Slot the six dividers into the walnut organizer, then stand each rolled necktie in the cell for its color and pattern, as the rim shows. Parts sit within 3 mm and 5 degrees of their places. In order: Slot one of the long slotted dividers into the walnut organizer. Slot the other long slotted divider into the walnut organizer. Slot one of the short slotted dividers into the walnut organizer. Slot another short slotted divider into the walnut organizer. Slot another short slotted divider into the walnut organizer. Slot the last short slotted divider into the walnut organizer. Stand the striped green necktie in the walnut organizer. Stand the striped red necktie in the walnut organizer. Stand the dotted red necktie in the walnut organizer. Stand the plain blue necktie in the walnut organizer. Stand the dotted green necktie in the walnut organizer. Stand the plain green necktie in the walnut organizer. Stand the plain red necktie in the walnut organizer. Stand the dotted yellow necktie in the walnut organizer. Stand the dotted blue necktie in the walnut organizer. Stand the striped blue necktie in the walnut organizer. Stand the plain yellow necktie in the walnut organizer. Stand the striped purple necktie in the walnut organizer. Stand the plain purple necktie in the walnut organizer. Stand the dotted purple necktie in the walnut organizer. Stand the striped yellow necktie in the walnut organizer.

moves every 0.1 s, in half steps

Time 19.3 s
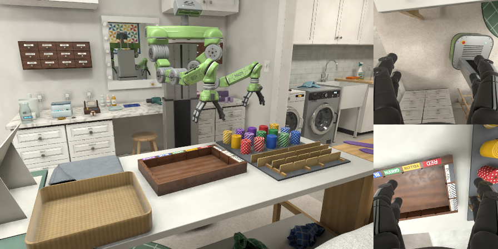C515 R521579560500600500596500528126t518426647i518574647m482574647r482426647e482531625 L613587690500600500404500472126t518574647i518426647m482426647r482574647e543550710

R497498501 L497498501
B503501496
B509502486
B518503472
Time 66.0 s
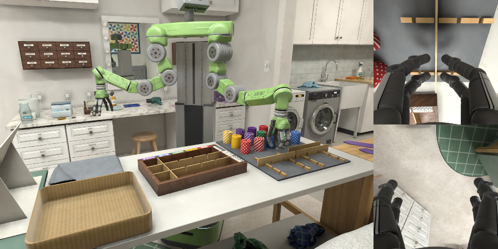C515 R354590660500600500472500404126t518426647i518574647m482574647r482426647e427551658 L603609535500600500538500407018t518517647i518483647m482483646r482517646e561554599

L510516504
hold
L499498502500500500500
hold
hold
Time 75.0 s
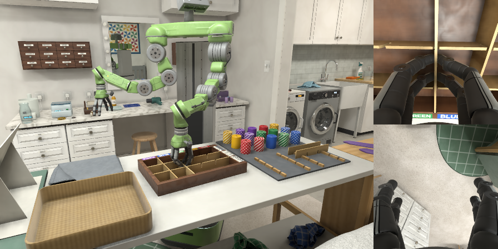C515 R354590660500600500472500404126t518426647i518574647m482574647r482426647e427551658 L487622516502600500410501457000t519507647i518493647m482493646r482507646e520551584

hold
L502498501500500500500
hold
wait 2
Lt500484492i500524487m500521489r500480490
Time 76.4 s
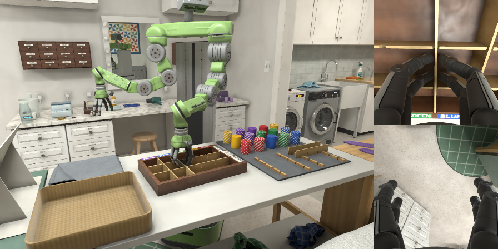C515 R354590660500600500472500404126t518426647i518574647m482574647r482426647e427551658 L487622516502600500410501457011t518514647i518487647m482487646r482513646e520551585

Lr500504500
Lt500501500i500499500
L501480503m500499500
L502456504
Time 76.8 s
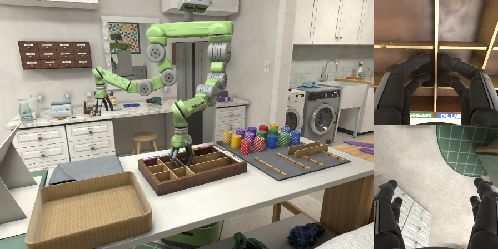C515 R354590660500600500472500404126t518426647i518574647m482574647r482426647e427551658 L486620516502600500410501457019t518517646i518483646m482484646r482517646e520551585

L518430509502496501500
L543418515502490501500
L570432523500482500500
L594456531500476500500
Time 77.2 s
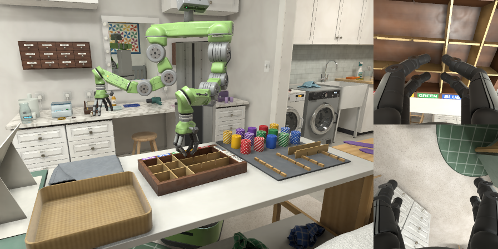C515 R354590660500600500473500404126t518426647i518574647m482574647r482426647e427551658 L492607518501600499412500452018t518517646i518483646m482483646r482517646e525548589

L610480536503472499500
L615492535503472499500
L614500537501472498500
L612502536501470498500
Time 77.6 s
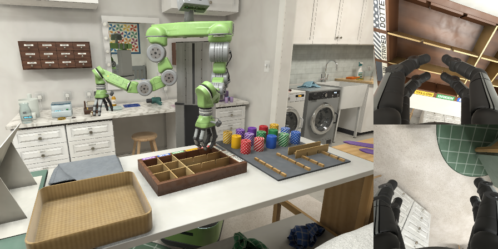C515 R354590660500600500472500404126t518426647i518574647m482574647r482426647e427551658 L517603526500600499425500434018t518517646i518483646m482483646r482517646e535550600

L612502536501470498500
L612500536501472498500
L614500537501472498500
L614502537501470498500
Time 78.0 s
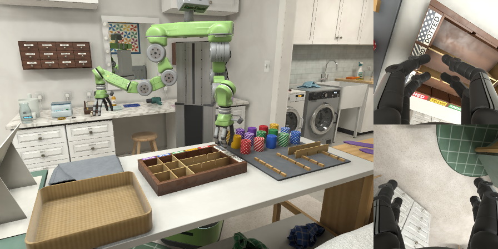C515 R354590660500600500472500404126t518426647i518574647m482574647r482426647e427551658 L540603533500600500440500420018t518517646i518483646m482483646r482517646e542551609

L613502538501470498500
L613500538501472498500
L613500538501472498500
L614502537500470500500
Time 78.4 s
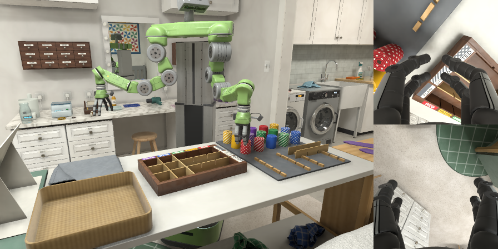C515 R354590660500600500472500404126t518426647i518574647m482574647r482426647e427551658 L560603540500600500456500410018t518517646i518483646m482483646r482517646e546552615

L614502537500470500500
L612500536501472498500
L612500536501472498500
L612500536501470498500
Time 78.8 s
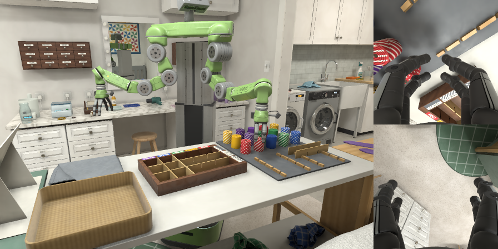C515 R354590661500600500472500404126t518426647i518574647m482574647r482426647e427551658 L584603547500600500476500403018t518517646i518483646m482483646r482517646e550551615

L611502537501470498500
L611502537501472498500
L611500537501472498500
L611500537501470498500
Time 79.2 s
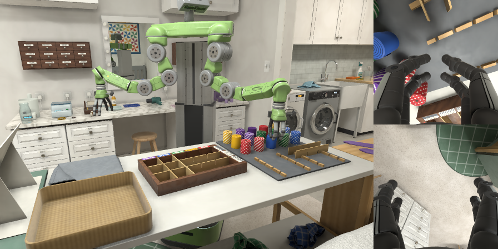C515 R354590660500600500472500404126t518426647i518574647m482574647r482426647e427551658 L610603556499600500499500400018t518517646i518483646m482483646r482517646e558551612

L612500536499470497500
L612500536499472497500
L611500537500472500500
L610502536500472500500
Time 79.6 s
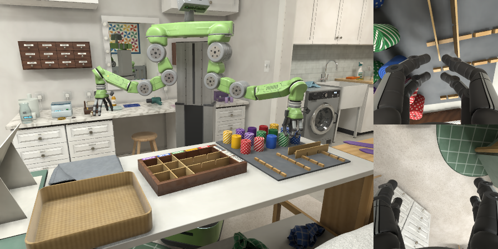C515 R354590660500600500472500404126t518426647i518574647m482574647r482426647e427551658 L633603563499600500521500402018t518517646i518483646m482483646r482517646e572549608

L606512534499472497500
L598524532499474497500
L568530524499482497500
L536530514499490497500
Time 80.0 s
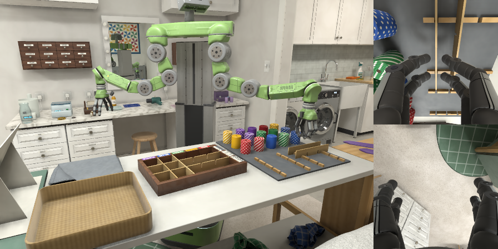C515 R355590660500600500472500404126t518426647i518574647m482574647r482426647e427551658 L652607569499600500536500407018t518517646i518483646m482483646r482517646e585547606

L513522506
hold
hold
hold
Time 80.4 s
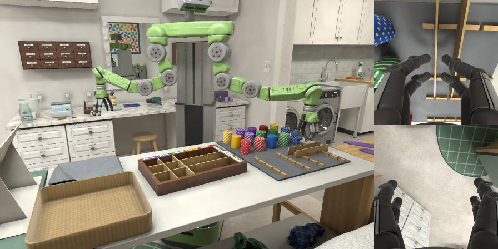C515 R354590660500600500472500404126t518426647i518574647m482574647r482426647e427551658 L654611570500600500539500408018t518517646i518483646m482483646r482517646e586548606

hold
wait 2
L497498501
hold
hold
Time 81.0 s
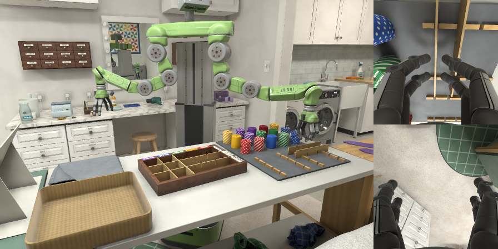C515 R355590660500600500472500404126t518426647i518574647m482574647r482426647e427551658 L654610570500600500539500408018t518517646i518483646m482483646r482517646e586548606

hold
L497514501
L497532501
L499540502
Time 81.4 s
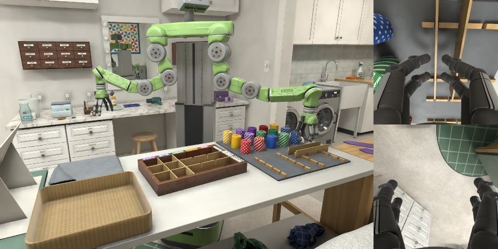C515 R354590660500600500472500404126t518426647i518574647m482574647r482426647e427551658 L654614570500600500539500408018t518517646i518483646m482483646r482517646e586550606

L500538500
L499530502
L499522502
hold
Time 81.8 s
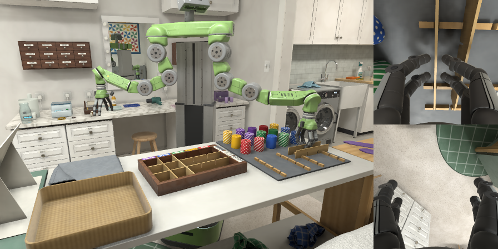C515 R355590660500600500472500404126t518426647i518574647m482574647r482426647e427551658 L654621570500600500539500408018t518517646i518483646m482483646r482517646e586552606

L499502502
hold
hold
Lt500496500i500505500m500505500r500496500
hold
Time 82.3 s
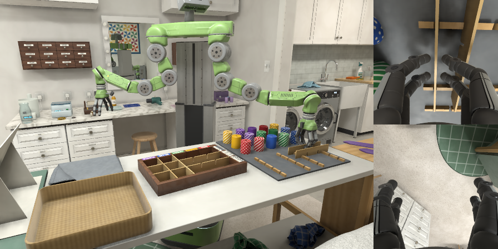C515 R354590660500600500472500404126t518426647i518574647m482574647r482426647e427551658 L654621570500600500539500408018t518517646i518483647m482483646r482517646e586552606

Lt500496500i500505500m500505500
Lt500496500i500505500m500505500r500496500
Lt500496500i500505500m500505500r500496500
Lt500496500i500505500m500505500r500496500
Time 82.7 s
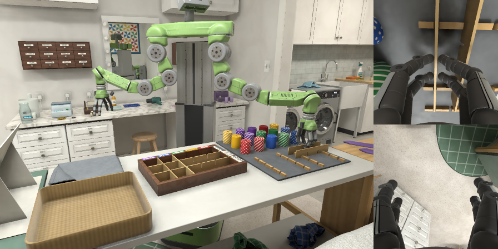C515 R355590660500600500472500404126t518426647i518574647m482574647r482426647e427551658 L654621570500600500539500408005t518511646i518490647m482490647r482512646e586552606

Lt500496500i500505500m500505500r500496500
Lt500501500i500502500m500505500r500496500
Lt500497499i500505498m500505498r500496499
Lt500490496i500515493m500514493r500487494
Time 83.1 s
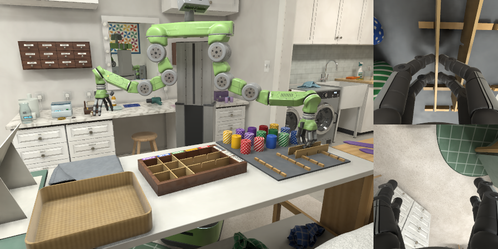C515 R354590660500600500472500404126t518426647i518574647m482574647r482426647e427551658 L654621570500600500539500408002t518510647i518492647m482493647r482510647e586552606

Lt500483492i500523487m500522487r500478488
Lt500482490i500525485m500525485r500475485
L499484502r500476486
L499460502t500483491
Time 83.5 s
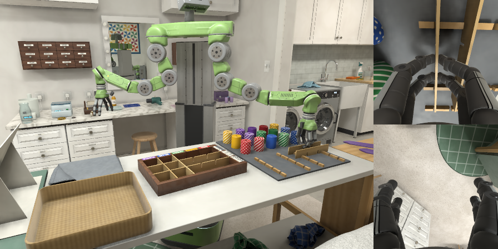C515 R355590660500600500472500404126t518426647i518574647m482574647r482426647e427551658 L654620570500600500539500408000t518508646i518494646m482494646r482508646e586552606

L496430500r500477487
L488408497500502500500
L466408490502510501500
L431430482502520501500
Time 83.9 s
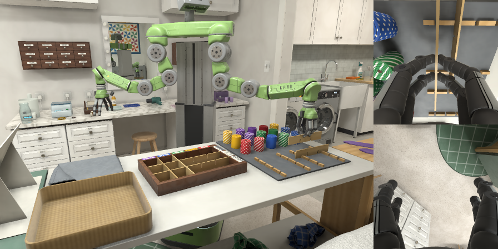C515 R355590660500600500472500404126t518426647i518574647m482574647r482426647e427551658 L651603569501600500536499407000t518508646i518494646m482494646r482508646e583547606

L406460473502526501500
L393482470501530503500
L390496468501532503500
L390500468501532503500
